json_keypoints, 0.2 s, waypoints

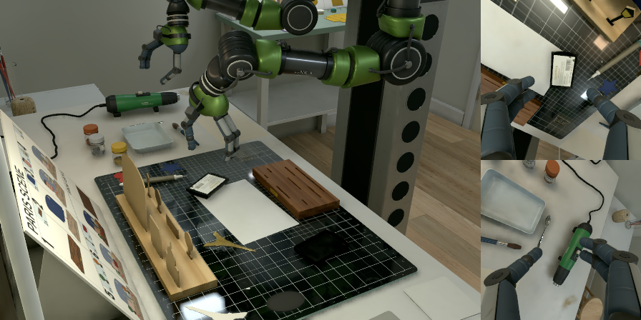R 423 -344 158, 48 -22 -85, 42 -79 44, 57, tips 0 -38 145, 12 36 146, -12 36 146. L 447 83 110, 0 0 -100, 53 -85 0, 80, tips 0 49 146, 12 -48 147, -12 -48 147. Base. Camera 861 1024 634, -41 -78 -47, -89 46 0
{"right": {"points": [364.7, -318.4, 259.4, 406.5, -314.0, 140.6, 438.6, -374.9, 174.4], "thumb": [0.0, -37.5, 145.2], "index": [11.5, 36.3, 146.4], "middle": [-11.5, 36.3, 146.4]}, "left": {"points": [446.6, 82.7, 230.4, 473.2, 40.4, 110.5, 420.4, 124.8, 110.4], "thumb": [0.0, 48.9, 145.8], "index": [11.5, -47.8, 146.6], "middle": [-11.5, -47.8, 146.6]}, "base": [0.0, 0.0, 0.000]}

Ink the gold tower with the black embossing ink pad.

{"right": {"points": [364.8, -318.3, 258.7, 406.4, -313.8, 139.8, 438.8, -375.1, 174.0], "thumb": [0.0, -38.5, 145.0], "index": [11.5, 36.7, 146.4], "middle": [-11.5, 36.7, 146.4]}, "left": {"points": [447.9, 82.8, 222.9, 474.4, 40.4, 102.9, 421.6, 125.0, 102.8], "thumb": [0.0, 49.6, 145.9], "index": [11.5, -48.3, 146.7], "middle": [-11.5, -48.3, 146.7]}, "base": [0.1, 0.0, 0.000]}
